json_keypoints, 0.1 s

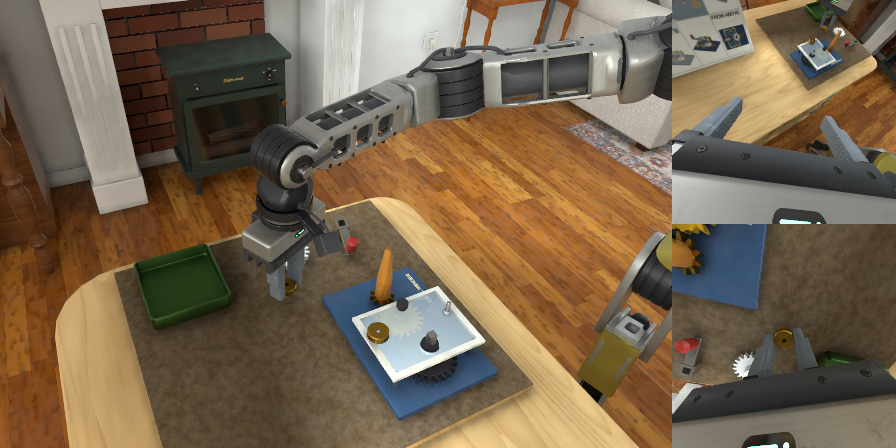R 518 -471 45, 0 0 -100, 99 17 0, 26. L 354 79 256, 41 -62 -67, -85 -52 -4, 110. Base. Camera 854 -58 601, -55 -53 -64, -72 69 4
{"right": {"points": [518.1, -471.0, 165.3, 495.5, -474.9, 45.2, 541.3, -467.0, 45.4]}, "left": {"points": [304.9, 153.2, 335.7, 298.4, 44.8, 253.0, 409.4, 112.2, 258.2]}, "base": [0.0, 0.0, 0.000]}

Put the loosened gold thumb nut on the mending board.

{"right": {"points": [518.6, -473.0, 154.0, 509.0, -474.1, 34.0, 528.8, -471.5, 34.0]}, "left": {"points": [304.8, 153.2, 336.0, 298.3, 44.9, 253.3, 409.4, 112.3, 258.5]}, "base": [-0.1, 0.0, 0.000]}
